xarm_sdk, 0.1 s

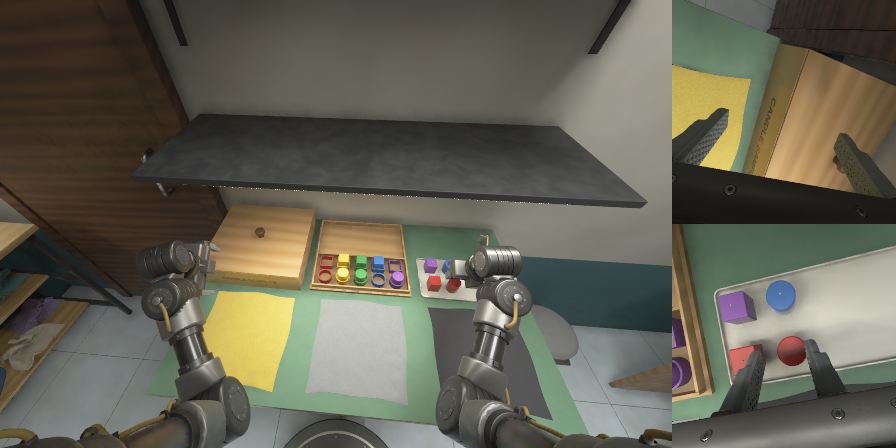R 545 -364 863, 40 -3 -92, -9 -100 0, 43. L 540 355 902, 48 0 -88, 88 0 48, 110. Base. Head 0 46. Camera 131 0 1515, 70 0 -72, 0 -100 0
right.set_servo_cartesian([545.3, -364.1, 863.0, -179.9, -23.7, -5.0])
right.set_gripper_position(330)
left.set_servo_cartesian([539.9, 355.2, 902.2, 151.5, -0.1, 89.8])
left.set_gripper_position(850)
base.move(0.0, 0.0, 0.0)
head.move(0.0, 45.9)

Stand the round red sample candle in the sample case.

right.set_servo_cartesian([545.5, -371.4, 845.0, -180.2, -23.8, -5.0])
left.set_servo_cartesian([540.0, 355.2, 902.2, 151.5, -0.1, 89.8])
base.move(0.1, 0.0, 0.0)
